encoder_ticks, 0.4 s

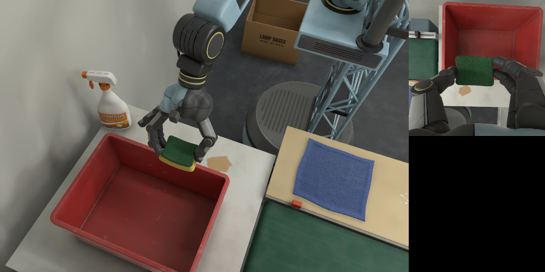R joints -57 41 18 78 -5 40 72, 354 839 311, 0 41 -91, 100 -1 0, 74, tips 0 -53 176, 30 41 178, 0 44 178, -30 121 160. Torso joints 472. Camera 163 1218 1014, 17 -52 -84, -93 -37 3
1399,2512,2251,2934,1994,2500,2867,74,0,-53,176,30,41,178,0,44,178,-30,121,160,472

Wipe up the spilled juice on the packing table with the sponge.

1385,2425,2228,3140,2001,2372,2923,58,0,-48,176,30,39,178,0,39,178,-30,116,164,472
